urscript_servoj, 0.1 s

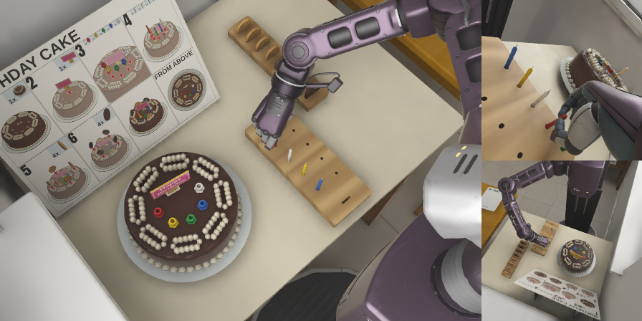R joints 78 53 -111 94 126 -47 -86, 412 -154 52, -1 5 -100, -22 97 5, 0, tips 15 30 89, 16 46 92, 5 37 57, -8 33 51, -18 33 47. Torso joints 652. Base. Camera 140 213 991, 28 -28 -92, -72 -70 -1
servoj([1.3612, 0.9249, -1.9378, 1.6471, 2.2065, -0.8224, -1.5079])
rq_move(255)
set_thumb([0.015, 0.030, 0.089])
set_index([0.016, 0.046, 0.092])
set_middle([0.005, 0.037, 0.057])
set_ring([-0.008, 0.033, 0.051])
set_little([-0.018, 0.033, 0.047])
set_torso([0.652])
set_base([0.000, 0.000, 0.0000])

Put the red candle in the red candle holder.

servoj([1.3654, 0.9272, -1.9378, 1.6513, 2.2056, -0.8243, -1.5040])
set_thumb([0.015, 0.033, 0.088])
set_index([0.017, 0.043, 0.090])
set_middle([0.005, 0.037, 0.056])
set_little([-0.017, 0.033, 0.046])
set_base([0.000, 0.000, 0.0001])
